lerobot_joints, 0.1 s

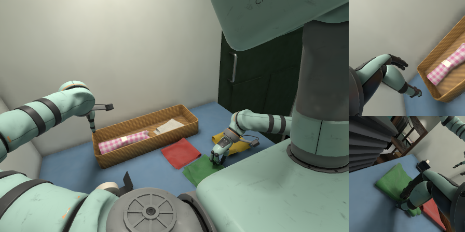R joints 35 51 -40 117 107 -68 -28, 371 -82 799, -2 23 -97, -8 97 23, 6, tips 10 10 104, 15 26 98, 4 32 101. L joints 94 81 -80 105 78 -67 76, 611 302 1002, 17 9 -98, -99 0 -17, 68, tips 13 1 105, 18 -80 105, 3 -80 105. Torso joints 197. Base. Camera -21 227 1370, 77 -31 -56, -42 -91 -8
{"right_j1.pos": 35.4, "right_j2.pos": 50.6, "right_j3.pos": -40.0, "right_j4.pos": 117.2, "right_j5.pos": 107.5, "right_j6.pos": -68.3, "right_j7.pos": -27.9, "right_grip.pos": 8, "right_thumb_x.pos": 10.2, "right_thumb_y.pos": 9.8, "right_thumb_z.pos": 104.4, "right_index_x.pos": 15.4, "right_index_y.pos": 26.0, "right_index_z.pos": 97.7, "right_middle_x.pos": 4.2, "right_middle_y.pos": 31.6, "right_middle_z.pos": 101.4, "left_j1.pos": 94.3, "left_j2.pos": 81.1, "left_j3.pos": -79.5, "left_j4.pos": 105.3, "left_j5.pos": 77.6, "left_j6.pos": -67.2, "left_j7.pos": 76.3, "left_grip.pos": 85, "left_thumb_x.pos": 12.7, "left_thumb_y.pos": 1.2, "left_thumb_z.pos": 104.7, "left_index_x.pos": 17.8, "left_index_y.pos": -79.9, "left_index_z.pos": 105.0, "left_middle_x.pos": 3.4, "left_middle_y.pos": -79.6, "left_middle_z.pos": 105.0, "t1.pos": 196.6, "forward.pos": 0.0, "left.pos": 0.0, "turn_left.pos": 0.0}

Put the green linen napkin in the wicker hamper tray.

{"right_j1.pos": 37.4, "right_j2.pos": 50.6, "right_j3.pos": -41.7, "right_j4.pos": 118.0, "right_j5.pos": 104.9, "right_j6.pos": -69.3, "right_j7.pos": -24.0, "right_grip.pos": 19, "right_thumb_x.pos": 4.8, "right_thumb_y.pos": 0.1, "right_thumb_z.pos": 103.1, "right_index_x.pos": 15.4, "right_index_y.pos": 25.9, "right_index_z.pos": 97.6, "right_middle_x.pos": 4.6, "right_middle_y.pos": 31.6, "right_middle_z.pos": 101.4, "left_j1.pos": 94.3, "left_j2.pos": 81.2, "left_j3.pos": -79.5, "left_j4.pos": 105.4, "left_j5.pos": 77.6, "left_j6.pos": -67.2, "left_j7.pos": 76.4, "left_grip.pos": 85, "left_thumb_x.pos": 12.7, "left_thumb_y.pos": 1.3, "left_thumb_z.pos": 104.3, "left_index_x.pos": 17.9, "left_index_y.pos": -79.9, "left_index_z.pos": 105.0, "left_middle_x.pos": 3.2, "left_middle_y.pos": -80.0, "left_middle_z.pos": 105.7, "t1.pos": 196.5, "forward.pos": 0.0, "left.pos": -0.1, "turn_left.pos": 0.0}
